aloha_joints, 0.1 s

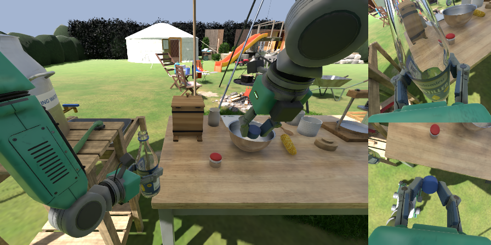R joints 162 24 44 121 -57 -54 68, 435 -164 390, 41 0 -91, 0 -100 0, 31. L joints 131 3 18 136 -12 72 -17, 498 108 214, 84 -45 -30, -47 -88 0, 64. Torso joints 305. Base. Head 0 27. Camera 136 -1 567, 89 0 -46, 0 -100 0
[2.294, 0.055, 0.321, 2.378, -0.214, 1.250, -0.293, 0.55, 2.826, 0.416, 0.769, 2.110, -1.002, -0.945, 1.186, 0.27, 0.305, 0.000, 0.000, 0.000, -0.001, 0.475]

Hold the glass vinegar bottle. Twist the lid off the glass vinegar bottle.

[2.297, 0.056, 0.321, 2.379, -0.214, 1.248, -0.292, 0.47, 2.825, 0.416, 0.768, 2.110, -1.002, -0.945, 1.186, 0.18, 0.305, -0.060, 0.011, 0.003, -0.002, 0.475]
